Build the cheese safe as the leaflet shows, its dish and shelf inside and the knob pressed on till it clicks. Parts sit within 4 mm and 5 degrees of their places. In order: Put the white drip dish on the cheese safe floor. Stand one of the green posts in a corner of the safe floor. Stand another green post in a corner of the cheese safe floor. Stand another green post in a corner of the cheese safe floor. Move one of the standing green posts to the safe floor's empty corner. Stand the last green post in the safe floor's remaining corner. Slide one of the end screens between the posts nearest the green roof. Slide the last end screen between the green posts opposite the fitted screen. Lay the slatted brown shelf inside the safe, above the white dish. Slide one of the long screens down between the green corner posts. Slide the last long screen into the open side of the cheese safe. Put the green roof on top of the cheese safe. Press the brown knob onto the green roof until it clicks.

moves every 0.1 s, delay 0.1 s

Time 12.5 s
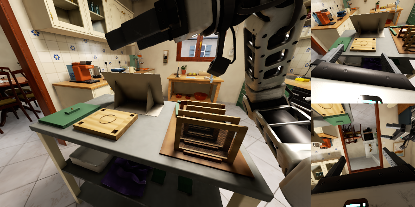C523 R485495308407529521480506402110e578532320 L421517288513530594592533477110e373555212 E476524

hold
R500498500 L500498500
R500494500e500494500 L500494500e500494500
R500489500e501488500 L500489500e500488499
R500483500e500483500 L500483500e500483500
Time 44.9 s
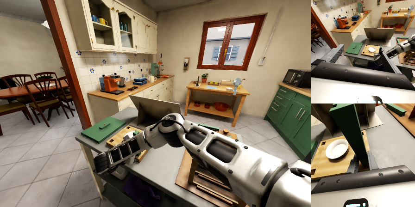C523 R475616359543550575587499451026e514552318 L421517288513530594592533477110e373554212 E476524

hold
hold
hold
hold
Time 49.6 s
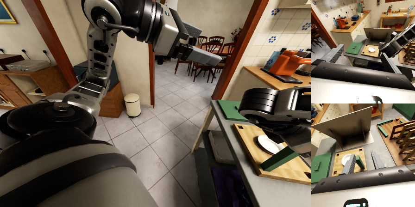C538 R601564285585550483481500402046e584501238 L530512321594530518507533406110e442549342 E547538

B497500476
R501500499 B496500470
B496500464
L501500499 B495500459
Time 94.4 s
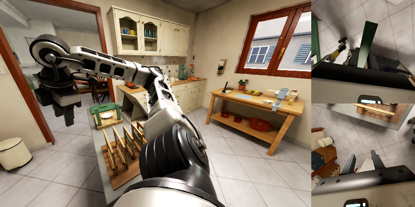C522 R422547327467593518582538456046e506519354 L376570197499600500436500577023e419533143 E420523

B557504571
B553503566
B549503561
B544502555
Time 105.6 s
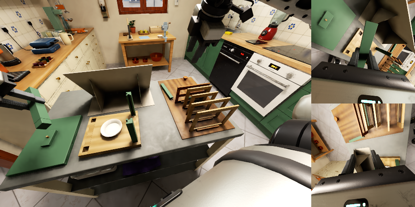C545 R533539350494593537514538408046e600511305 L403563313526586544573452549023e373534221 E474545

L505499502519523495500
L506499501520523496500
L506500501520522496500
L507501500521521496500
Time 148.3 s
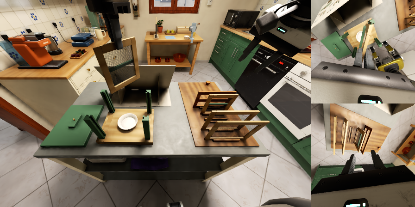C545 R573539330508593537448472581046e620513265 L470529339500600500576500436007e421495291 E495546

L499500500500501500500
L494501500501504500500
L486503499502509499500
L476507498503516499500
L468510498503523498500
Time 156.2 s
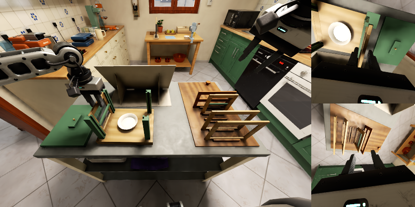C545 R573539330508593537448472581046e620513266 L434586332500600500400500503028e386528278 E495546

hold
R502506504498503501500 L500493500
R505513509496506502490 L500484500
R509525515493510502500 L500471500
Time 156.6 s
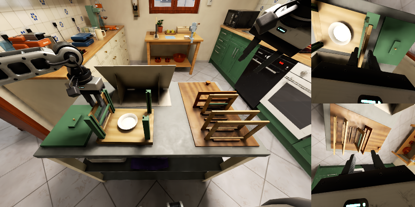C545 R573539331508593536450473582046e619513266 L434585332500600500400500503028e386528278 E495546

R511536520490514503500 L498462499501498500500
R513543522488517505500 L491464495504488499500
R514545522488519505500 L484472490507479498500
R513545522489518506500 L481475487508474498500
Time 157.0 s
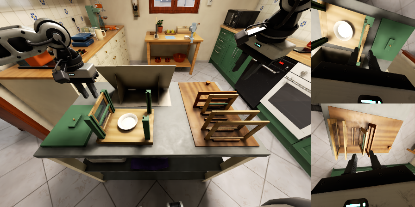C545 R578554338508598520469483593036e617515272 L433570331501600503400501496028e384523276 E495546

R513544522491517507500e490506518 L481475488509473498500
R513540520492515506500 L481475489509473498500
R510533515493512505500 L481473488509473498500
R504523508 L481472488508472498500
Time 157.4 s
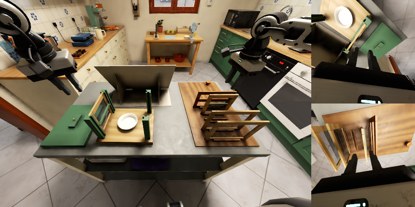C545 R584572348502600504495497600036e613518280 L424559326500599517410507458028e377521264 E495546

R501515503499502501500 L481472489508472498500
L480472489509473498500e494493481
R500502500 L479473489508474498500e494493481
L480476490507477498500
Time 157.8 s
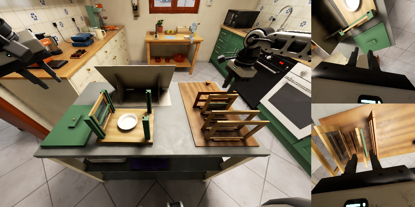C545 R585580350499600500501500600036e611521283 L416547321494596529434518427028e373519255 E495546

L483481492506481499500
L487487495504487499500
L492493497502492499500
L496498498501496500500
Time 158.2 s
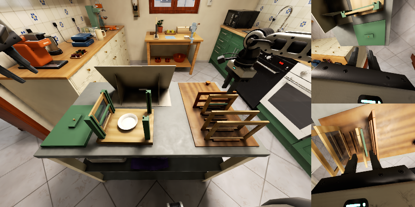C545 R585580350500600500501500600036e611521283 L408539317487593534458526413028e371518250 E495546

hold
L500500500
L500500501500500500500
hold
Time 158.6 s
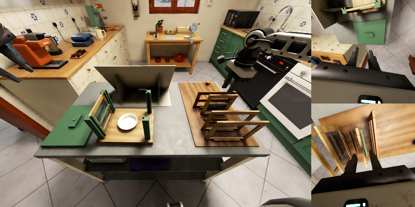C545 R585580350500600500501500600036e611521283 L407538317486593535461527412028e371518249 E495546

hold
R501499499
R502499498
R501505499
R500513499
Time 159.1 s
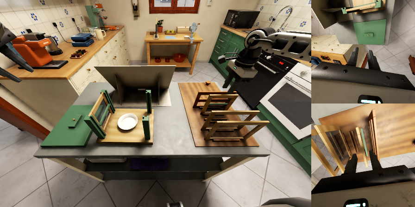C545 R585580349499600500501500600036e612521282 L407538317486593535461527412028e371518249 E495546

R500521499
R501524500
R500520500
R500514500
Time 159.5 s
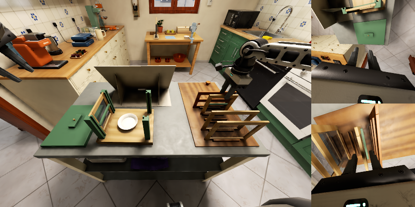C545 R586589349500600500501500600036e612523282 L407538317486593535461527412028e371518249 E495546

R500507500
hold
hold
R500499500500500500464
hold
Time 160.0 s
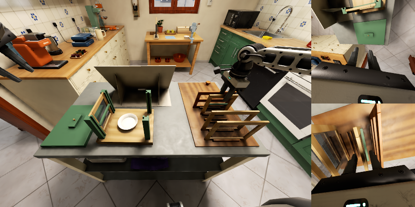C545 R586592349500600500501500600036e612525283 L407538317486593535461527412028e371518249 E495546

hold
hold
hold
hold
R500493500
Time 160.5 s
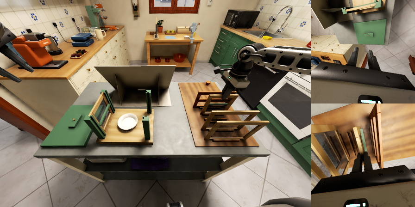C545 R586591349500600500501500600007e612525283 L407538317486593535461527412028e371518249 E495546

R499484500
R496474499501498500500 L500500499
R491469498501495500500
R476471495502487502500
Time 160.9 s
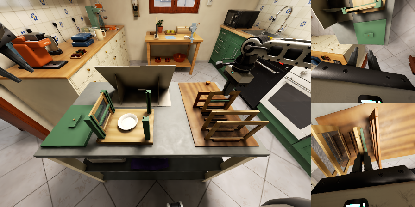C545 R584583349500600501498499600007e612523282 L407538317486593535461527412028e371518249 E495546

R460477492503479504500
R452479489504475505500e496492503
R449478489504473506500e494491505
R449478489504473506500e492491507
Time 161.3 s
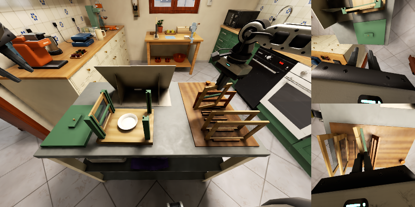C545 R567573345493600505468493594007e611519282 L407538317486593535461527412028e371518249 E495546

R449478489504473506500e490491509
R450477488504473506500
R450476488504474506500
R450477488504474506500
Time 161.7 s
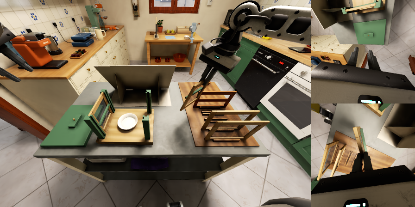C545 R545563341482598506434484573007e607515286 L407538317486593535461527412028e371518249 E495546

R449477489504474505500
R449478489504475505500
R450478489504476505500
R451478488504476505500e474489515
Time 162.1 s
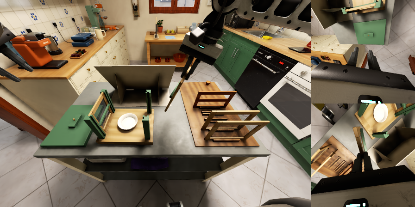C545 R523553336473596503413474542007e598512293 L407538317486593535461527412028e371518249 E495546

R452479489504476505500e472489514
R457482490504479505500
R466487492503483504500
R481496495502490502500
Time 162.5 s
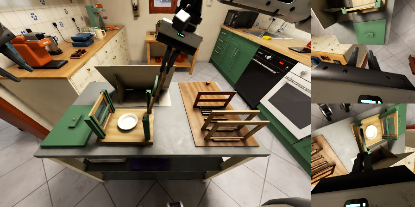C545 R504544332466594499406467509007e587507300 L407538317486593535461527412028e371518249 E495546

R494506499
R499507500
hold
hold
